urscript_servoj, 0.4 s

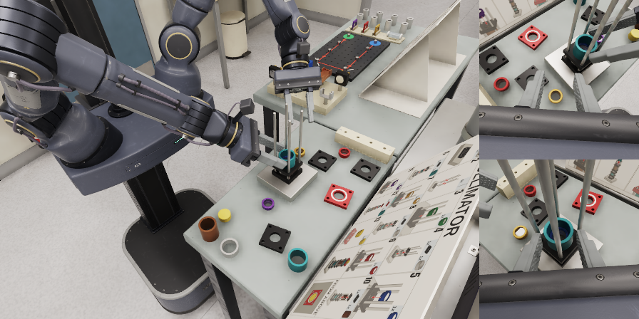R joints -22 54 18 111 23 -25 128, 471 164 90, 53 60 -60, 75 -66 0, 46. L joints 52 17 23 123 58 29 52, 444 270 120, 58 -49 -65, -64 -76 0, 38. Torso joints 584. Base. Camera 834 -220 630, -56 41 -72, 67 74 -9
servoj([-0.3823, 0.9385, 0.3061, 1.9287, 0.4012, -0.4432, 2.2314]) # right
rq_move(149) # right
servoj([0.9006, 0.2978, 0.3940, 2.1499, 1.0191, 0.5024, 0.9131]) # left
rq_move(167) # left
set_torso([0.584])
set_base([0.000, 0.000, 0.0000])

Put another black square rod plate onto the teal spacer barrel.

servoj([-0.3522, 0.8991, 0.3263, 1.9986, 0.3834, -0.4687, 2.2413]) # right
set_base([0.000, 0.000, -0.0003])
